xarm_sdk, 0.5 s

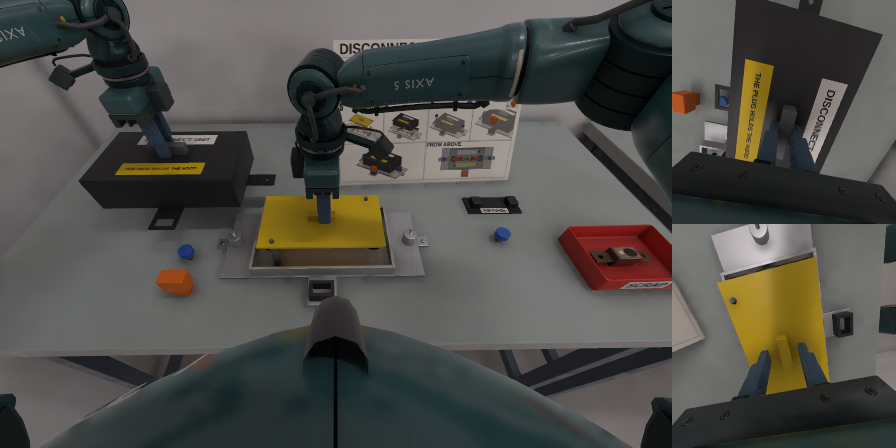R 445 20 102, 0 0 -100, -100 -2 0, 38. L 553 316 149, 0 1 -100, 100 2 0, 16. Base. Head 0 50. Camera 107 1 459, 64 0 -77, 0 -100 0
right.set_servo_cartesian([444.9, 20.0, 101.6, 179.7, -0.1, -88.9])
right.set_gripper_position(295)
left.set_servo_cartesian([553.3, 316.5, 149.0, 179.8, -0.5, 91.1])
left.set_gripper_position(120)
base.move(0.0, 0.0, 0.0)
head.move(-0.1, 50.0)

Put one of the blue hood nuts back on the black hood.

right.set_servo_cartesian([446.6, -100.7, 105.7, 179.8, -0.2, -81.7])
left.set_servo_cartesian([506.7, 192.8, 183.6, 180.1, -0.3, 91.0])
left.set_gripper_position(63)
